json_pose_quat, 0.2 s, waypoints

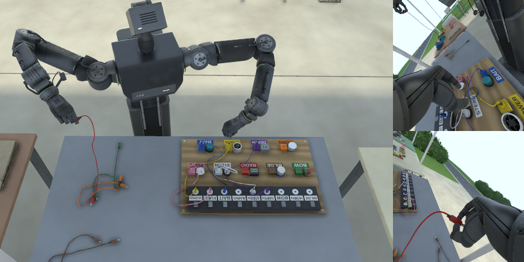R 313 -325 476, 25 19 -95, 86 40 30, 2, tips 15 28 90, 15 48 92, 6 38 53, -8 35 47, -18 35 43. L 328 292 191, 3 -3 -100, 9 100 -3, 15, tips 13 -20 104, 13 -58 105, 5 -37 63, -9 -34 55, -18 -33 50. Base. Camera 1162 -169 1436, -57 21 -79, 31 95 3
{"right": {"position": [0.313, -0.325, 0.476], "rotation": [0.054, 0.527, 0.836, 0.147], "gripper": 0.002, "thumb": [0.015, 0.028, 0.090], "index": [0.015, 0.048, 0.092], "middle": [0.006, 0.038, 0.053], "ring": [-0.008, 0.035, 0.047], "little": [-0.018, 0.035, 0.043]}, "left": {"position": [0.328, 0.292, 0.191], "rotation": [0.017, 0.045, 0.999, -0.016], "gripper": 0.015, "thumb": [0.013, -0.020, 0.104], "index": [0.013, -0.058, 0.105], "middle": [0.005, -0.037, 0.063], "ring": [-0.009, -0.034, 0.055], "little": [-0.018, -0.033, 0.050]}, "base": [0.000, 0.000, 0.000]}

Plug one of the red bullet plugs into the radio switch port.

{"right": {"position": [0.305, -0.316, 0.534], "rotation": [0.081, 0.498, 0.835, 0.220], "gripper": 0.000, "thumb": [0.016, 0.034, 0.088], "index": [0.017, 0.041, 0.089]}, "left": {"position": [0.329, 0.292, 0.191], "thumb": [0.013, -0.019, 0.104], "index": [0.012, -0.059, 0.105], "middle": [0.005, -0.037, 0.062], "ring": [-0.009, -0.033, 0.055], "little": [-0.018, -0.033, 0.049]}}
